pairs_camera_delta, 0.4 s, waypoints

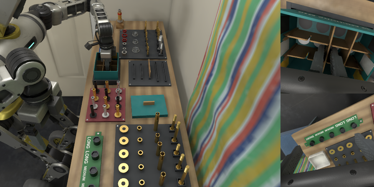R -239 89 604, -4 69 72, 17 -71 68, 110. L -166 -138 1139, -6 69 72, -4 -72 69, 14. Base. Camera 777, 4 -69 -72

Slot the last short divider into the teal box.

R: position x=+0 y=+0 z=+0 | L: position x=+0 y=-8 z=-9 rotation rx=+0.0 ry=-0.2 rz=+0.2 | base forward=+0 left=+0 turn_left=+0.0
